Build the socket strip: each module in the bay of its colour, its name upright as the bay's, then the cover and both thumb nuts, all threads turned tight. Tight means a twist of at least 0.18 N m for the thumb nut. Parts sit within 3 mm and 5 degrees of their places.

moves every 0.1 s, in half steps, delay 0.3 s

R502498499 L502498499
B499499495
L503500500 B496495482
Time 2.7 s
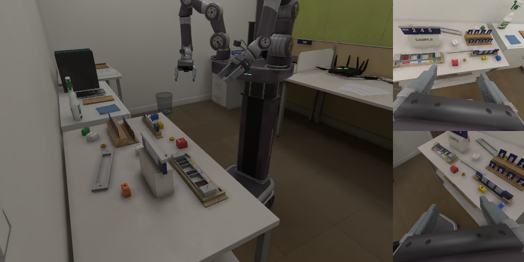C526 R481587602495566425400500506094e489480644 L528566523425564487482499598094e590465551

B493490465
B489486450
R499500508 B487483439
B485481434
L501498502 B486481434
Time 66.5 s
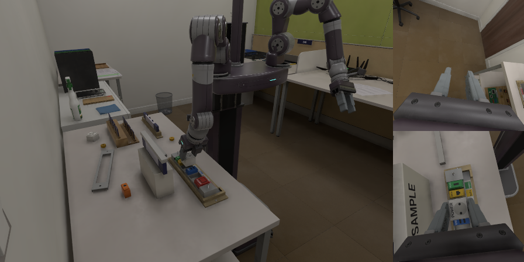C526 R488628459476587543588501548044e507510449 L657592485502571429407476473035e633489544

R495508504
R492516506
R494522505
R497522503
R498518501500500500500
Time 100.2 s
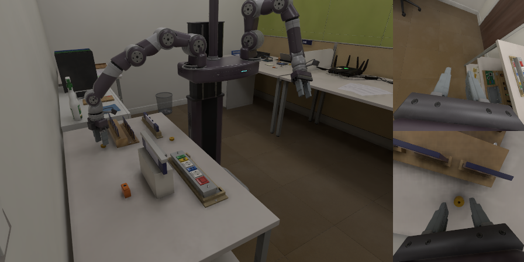C526 R381642513500600501582500443050e428540536 L632592535502571429407476473035e608489594

hold
R504498502
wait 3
R501508502
R503520500498502501500
R503526500
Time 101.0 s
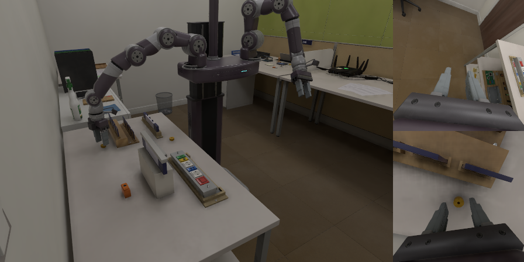C526 R381642513500600501582500443050e429540536 L632592535502571429407476473035e608489594

R501522502
R501512502
hold
hold
R501496502500500500460
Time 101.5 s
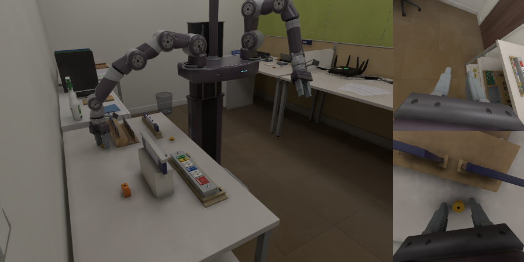C526 R381648513500600500581500442050e429544536 L631592535502571429407476473035e608489594

R500498500500500500460
R500498500500500500460
R501498502500500500490
R501498502500500500490
R501498502500500500490
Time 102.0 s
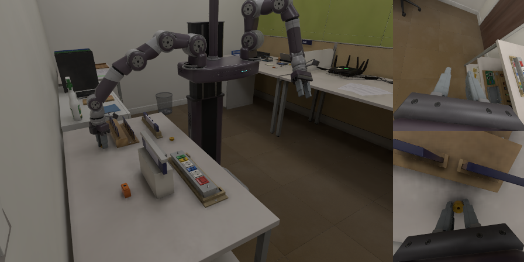C526 R381648513500600500581500442024e429545536 L632592535502571429407476473035e608489594

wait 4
R503486500
R503468500
R506440501500498500500
R513418500
R527400496500494500500
R546394494499488498500
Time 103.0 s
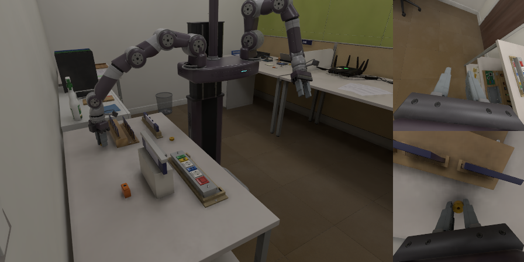C526 R381644513500600500581500442024e429542536 L631592535502571429407476473035e608489594

R572404488500482497500
R594424483502476499500
R609450479502472499500
R619470476500470497500
R622486476500470497500
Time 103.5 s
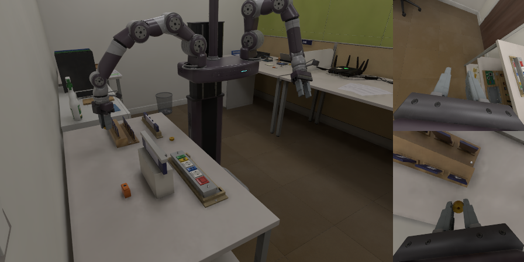C526 R393619510499600499587501451024e435515535 L632592535502571429407476473035e608489594

R623494478500468497500
R625496476500468497500
R625496476500468497500
R626496478502468499500
R626496478499468498500
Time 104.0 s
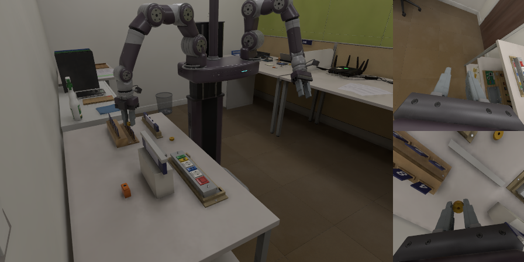C526 R424613503499600500597501477024e452499530 L632592535502571429407476473035e608489594

R625496476499468498500
R622500476500470497500
R607510480500474497500
R588520485500478497500
R557524490499484498500
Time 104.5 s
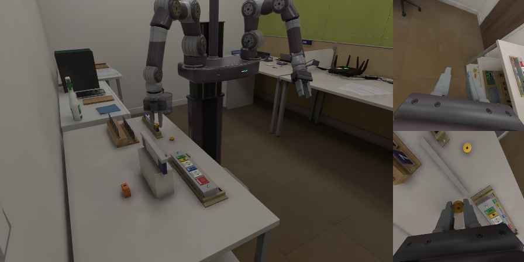C526 R456613496499600500600501506024e470493524 L632592535502571429407476473035e608489594

R527524496
R510516500
hold
hold
hold
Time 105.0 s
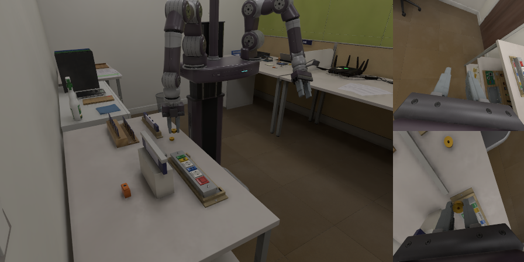C526 R473618493500600500598500520024e481496519 L632592535502571429407476473035e608489594

hold
R498498501
hold
R498498501
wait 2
B500500499
